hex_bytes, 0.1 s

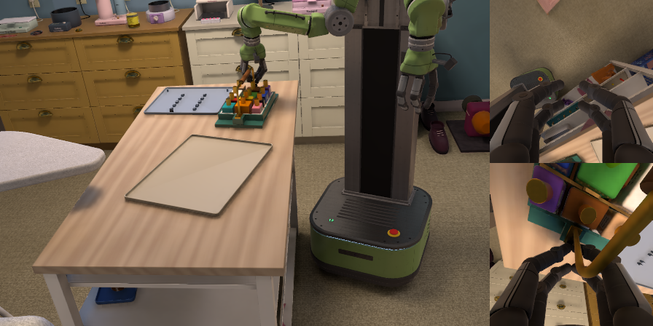R -32 694 1867, -4 98 19, -98 0 -20, 0, tips 18 -7 146, 18 8 146, -18 7 146, -18 -7 146. L 387 562 1217, 0 100 0, -73 0 -69, 22, tips 18 19 146, 18 -19 146, -18 -19 146, -18 19 147. Base. Camera 768, -5 49 87, 100 9 0

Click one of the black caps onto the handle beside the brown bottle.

808801811800800800D6F800800800800800800800800800800800800800800800800800800D30800800800800800800800800800800800800800800800
